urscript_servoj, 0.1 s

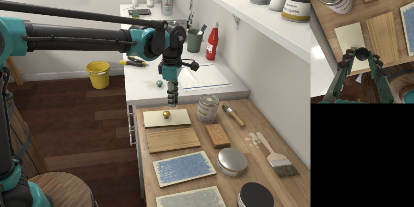R joints -74 15 106 -4 87 57, 399 541 98, 9 4 -100, 30 -95 -1, 32. Camera 735 -38 599, -46 64 -62, 80 60 1
servoj([-1.2870, 0.2595, 1.8452, -0.0728, 1.5105, 0.9871])
rq_move(185)

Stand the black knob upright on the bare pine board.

servoj([-1.2201, 0.2080, 1.8980, -0.0760, 1.5111, 0.9213])
rq_move(202)
